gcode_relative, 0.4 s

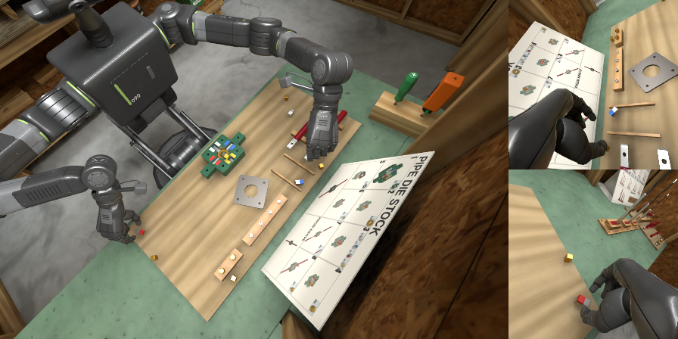R 410 -346 55, 0 0 -100, 51 -86 0, 16, tips 15 25 124, 15 68 125, 7 43 74, -10 40 66, -21 39 59. L 686 150 129, 0 0 -100, -50 86 0, 22, tips 15 -21 125, 15 -72 126, 6 -44 75, -10 -40 67, -22 -39 60. Base. Camera 819 -164 742, -33 25 -91, 76 64 -10

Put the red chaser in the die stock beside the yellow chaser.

T1 G91 G1 X0.0 Y-0.6 Z-14.0 A0.0 B0.0 C0.0 S6.2
T1 M100 (thumb) -0.9 4.7 0.0
T1 M100 (index) 0.1 -6.1 0.1
T2 G91 G1 X0.4 Y0.0 Z-0.3 A0.0 B0.0 C0.0 S21.9
